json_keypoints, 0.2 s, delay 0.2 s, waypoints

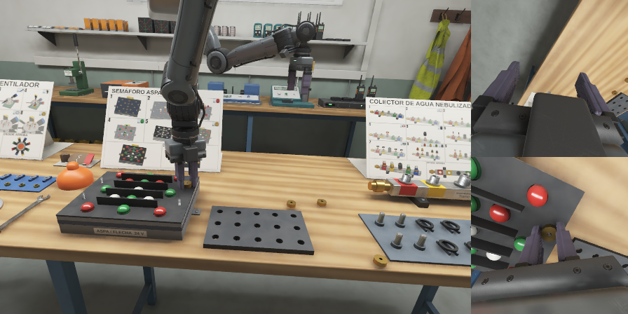R -29 -357 67, 0 0 -100, 98 22 0, 24. L 461 -51 271, 0 0 -100, 0 -100 0, 94. Base. Camera -104 -979 399, 30 88 -38, 95 -30 4
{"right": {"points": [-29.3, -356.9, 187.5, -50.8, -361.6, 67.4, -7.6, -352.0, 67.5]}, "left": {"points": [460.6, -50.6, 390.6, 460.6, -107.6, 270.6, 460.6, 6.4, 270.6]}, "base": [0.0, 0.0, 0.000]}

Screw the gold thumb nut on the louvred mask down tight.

{"right": {"points": [-28.9, -356.1, 185.7, -55.2, -362.9, 65.7, -2.7, -349.3, 65.7]}, "left": {"points": [460.6, -50.5, 390.6, 460.6, -107.5, 270.6, 460.6, 6.5, 270.6]}, "base": [-0.5, 0.3, 0.000]}
